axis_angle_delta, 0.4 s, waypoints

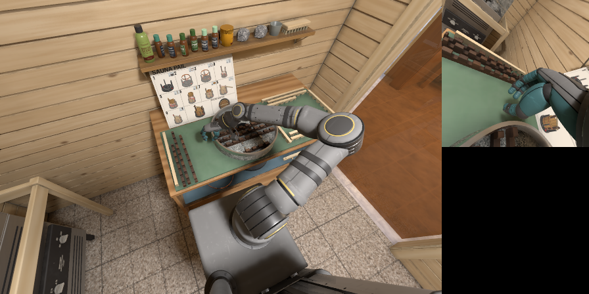R 447 8 103, 6 11 -99, 50 86 13, 19, tips 12 24 104, 20 56 105, 5 55 105. Base. Head -22 56. Camera 5 131 718, 51 -21 -83, -37 -93 0

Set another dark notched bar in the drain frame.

position: 1.5 10.2 -2.1; rotation: 0.02 -0.01 1.00 27.4; gripper: 1.9; thumb: 0.0 0.0 0.0; index: 0.1 -0.1 0.0; middle: 0.0 0.0 0.0
base: 0.0 0.1 0.0
